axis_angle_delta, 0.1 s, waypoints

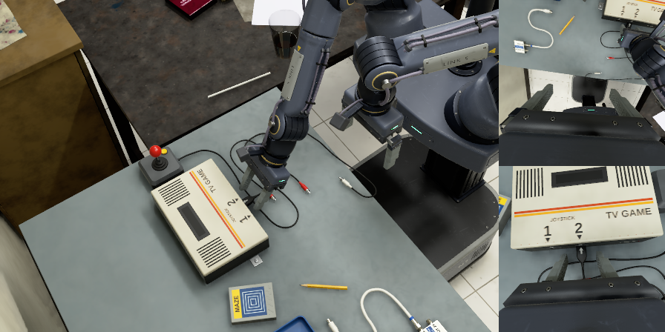R 593 -51 41, 50 -3 -87, -6 -100 0, 54. L 425 137 324, 0 0 -100, 0 -100 0, 110. Camera 962 627 1345, -26 -48 -84, -81 58 -7

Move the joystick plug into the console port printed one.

right position: 0.2 -0.1 -0.7; rotation: 0.44 0.88 0.19 0.2; gripper: 4.2
left position: 0.0 -0.1 0.0
